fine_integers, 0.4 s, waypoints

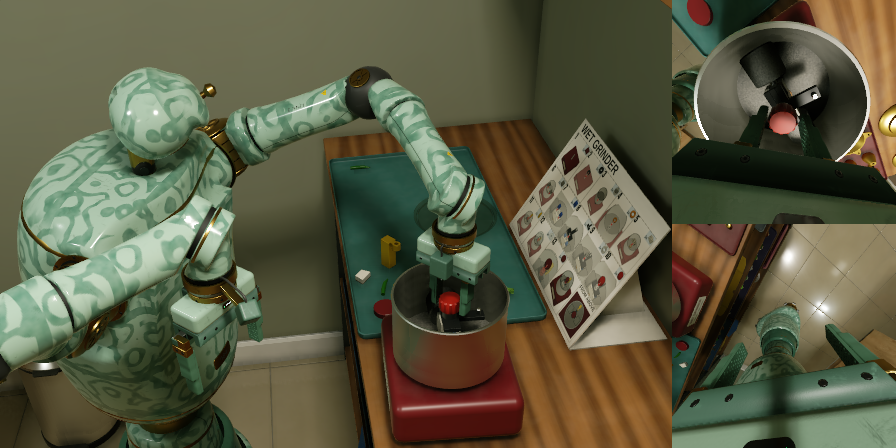R 312 -229 328, 1 0 -100, -29 -96 0, 110. L 550 100 216, -1 -1 -100, 94 -33 -1, 44. Base. Camera 767 -914 1091, -31 76 -57, 94 34 -6
31201,-22852,32754,-31043,4640,-166,11000,54960,10040,21629,25645,18135,-219,4378,0,0,0

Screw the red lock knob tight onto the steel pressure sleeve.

31168,-22868,32752,-31117,4414,-128,11000,54905,10040,21665,23413,20889,-125,2488,-2,0,4
